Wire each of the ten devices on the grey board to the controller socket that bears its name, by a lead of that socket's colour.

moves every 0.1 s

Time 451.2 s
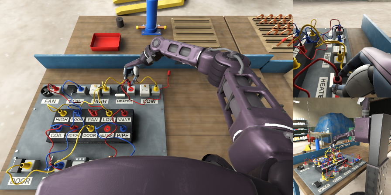C562 R478626334478578441407502537005t513527604i513550605m505538553r492535547l482535543e553572306 E500562

R499522503500500500500e487513498
R499513502
R500506501
R500502500501500500500
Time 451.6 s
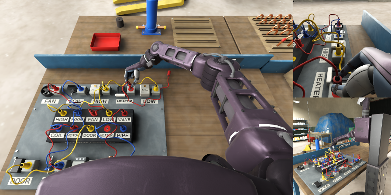C562 R478631335478577441407502537005t513527604i513550605m505538553r492535547l482535543e549576306 E500562

hold
hold
R499501499500500501500
R499502499500500503500
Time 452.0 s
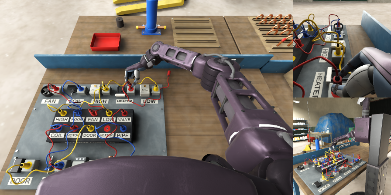C562 R478632335477577441407500537005t513527604i513550605m505538553r492535547l482535543e549577305 E500562

R499503499
R499503499
R499502499
R499502499
